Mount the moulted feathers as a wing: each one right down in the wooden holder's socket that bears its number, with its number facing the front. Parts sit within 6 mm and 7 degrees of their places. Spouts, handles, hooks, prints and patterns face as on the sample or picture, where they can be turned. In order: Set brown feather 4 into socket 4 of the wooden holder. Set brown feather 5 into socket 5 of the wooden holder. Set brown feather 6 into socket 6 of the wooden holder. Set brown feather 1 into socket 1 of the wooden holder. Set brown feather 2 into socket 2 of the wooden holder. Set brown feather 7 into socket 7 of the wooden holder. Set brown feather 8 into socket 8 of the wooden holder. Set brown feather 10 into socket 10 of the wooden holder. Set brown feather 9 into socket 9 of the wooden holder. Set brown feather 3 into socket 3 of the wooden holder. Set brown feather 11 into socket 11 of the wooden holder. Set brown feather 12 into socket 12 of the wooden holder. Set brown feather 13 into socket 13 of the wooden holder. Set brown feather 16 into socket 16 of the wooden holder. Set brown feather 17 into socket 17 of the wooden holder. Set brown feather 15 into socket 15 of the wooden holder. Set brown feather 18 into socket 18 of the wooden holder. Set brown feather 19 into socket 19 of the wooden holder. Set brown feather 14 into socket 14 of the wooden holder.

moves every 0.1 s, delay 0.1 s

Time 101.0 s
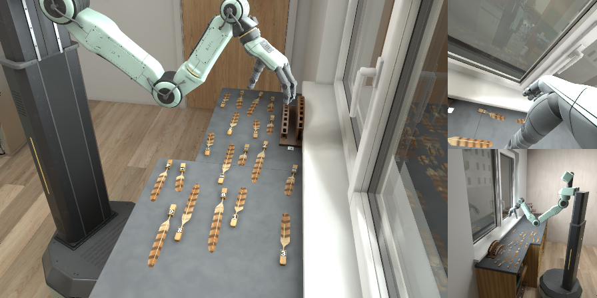C535 R539638521500600500584500447115t519487648i527625649m505626650r484626645e458648541

hold
Rm500498500
Ri497500500m500477498r500488501
Ri495500500m501448482r500451492
Ri493500499m502437455r502431465
Rm502456451r503443438
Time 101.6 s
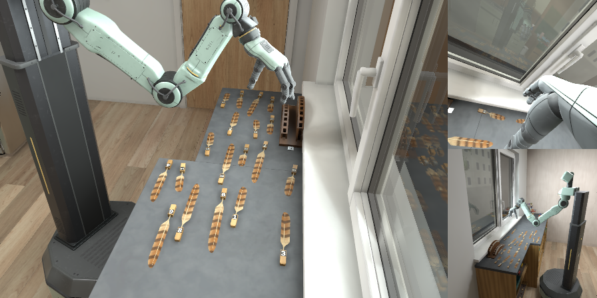C535 R539638521500600500584500446098t519487648i523624649m506583638r483589642e458648541

Rm502482466r504475447
Rm501496487r501495472
Rm500498492
Rm500500494
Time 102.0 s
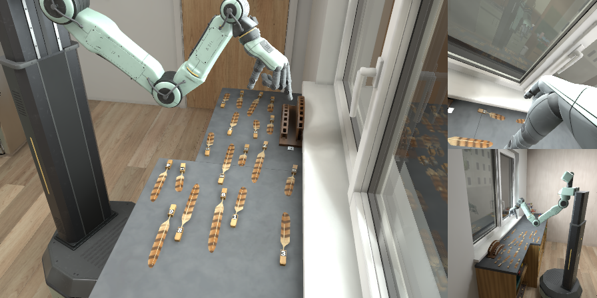C535 R539638521500600500584500446081t520487647i520621650m508553593r487548581e458648541

Rm500500496 B500500501
B499500504
B499500509
B499500514
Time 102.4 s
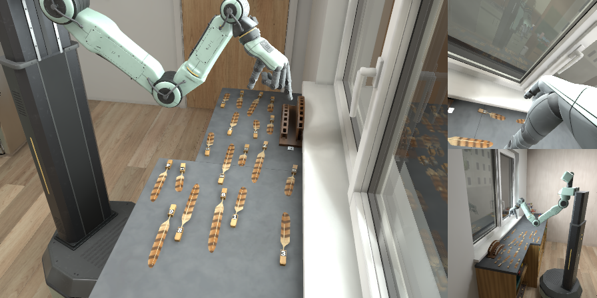C535 R539638522500600500585500447081t520487647i520621650m508553590r487548580e458648542

B498500518
B497500521
R500500501 B497500525
B496500529
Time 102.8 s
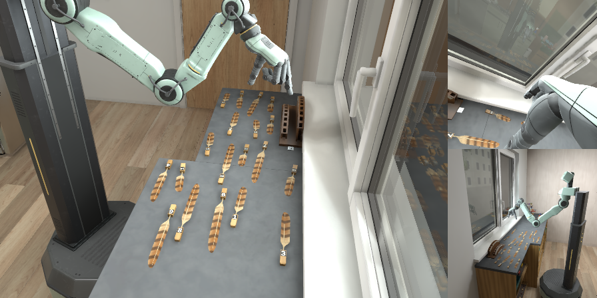C535 R540638533500600500588500452081t520487647i520621650m508553590r487548580e458648549

B496500534
B496500537
B495500541
B494500544
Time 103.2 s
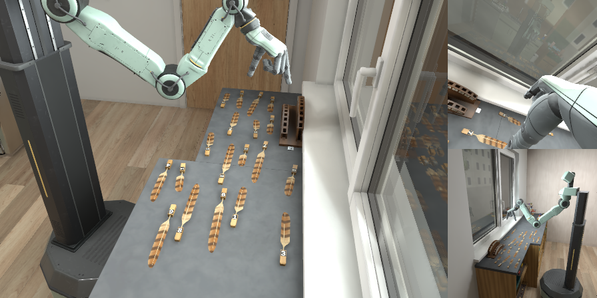C535 R541638553500600500592500462081t520487647i520621650m508553590r487548580e458648561

R499499501 B494500547
B494500550
B493500554
B493500557
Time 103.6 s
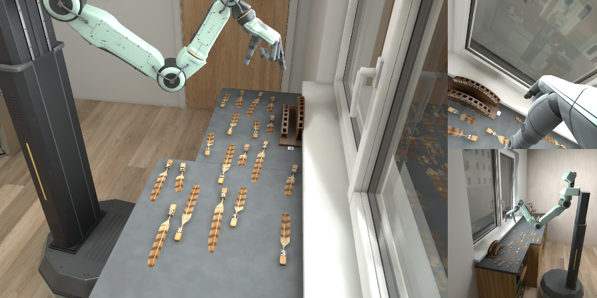C535 R537638584500600500598500478081t520487647i520621650m508553590r487548580e454648576

B493500558
B493500560
R500500500 B492499563
B492499566
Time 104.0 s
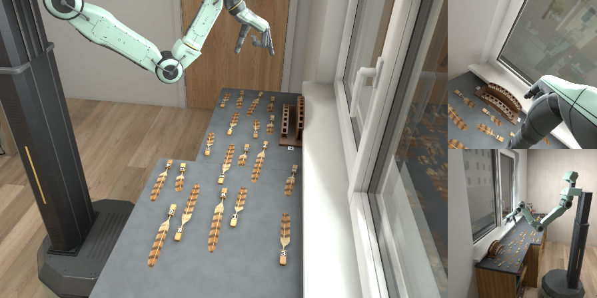C535 R529638613500600500600500494081t520487647i520621650m508553590r487548580e448648594

B492499567
B491499567
R500500500 B491499568
B491499569
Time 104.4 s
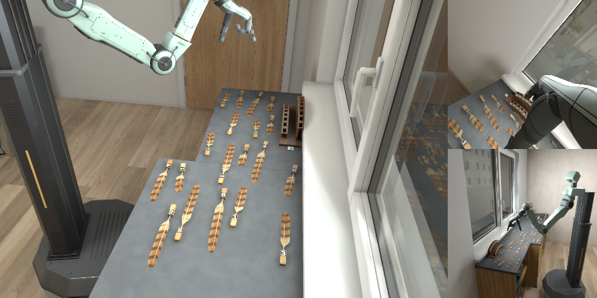C535 R512638648500600500599500515081t520487647i520621650m508553590r487548580e436648612

B492499570
B491499571
B491499571
B491499570
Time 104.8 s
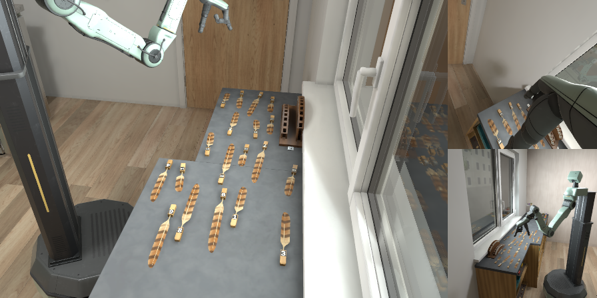C535 R483638683500600500592500538081t520487647i520621650m508553590r487548580e420648628

B492499570
B492499570
B492499568
B492499567
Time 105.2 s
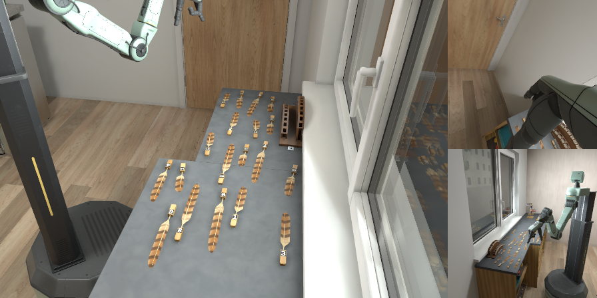C535 R456638705500600500584500555081t520487647i520621650m508553590r487548580e402648640

B492499565
B492499564
B492499562
B492499560
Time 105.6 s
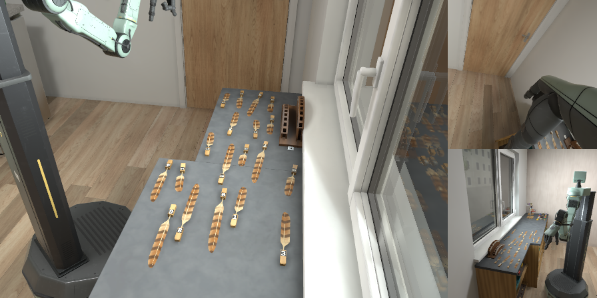C535 R422638721500600500571500571081t520487647i520621650m508553590r487548580e383648648

B493499558
B494499555
B494499552
R501500500 B494499550
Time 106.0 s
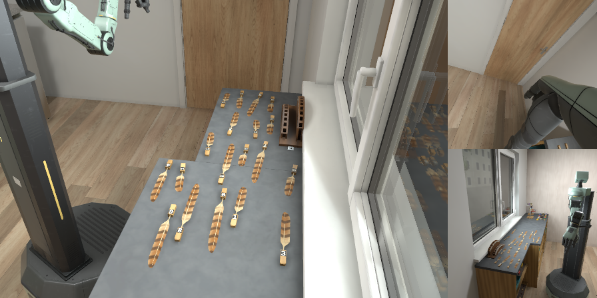C535 R391638730500600500557500582081t520487647i520621650m508553590r487548580e365648651

B494499546
B495499543
R501500499 B496499539
B496499536
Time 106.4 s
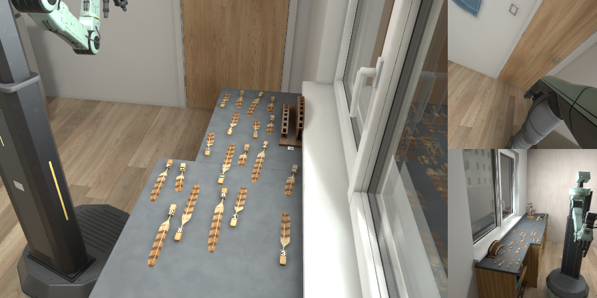C535 R365638733500600500545500589081t520487647i520621650m508553590r487548580e351648651

B496499532
B497499528
B497499524
R501500500 B498500521
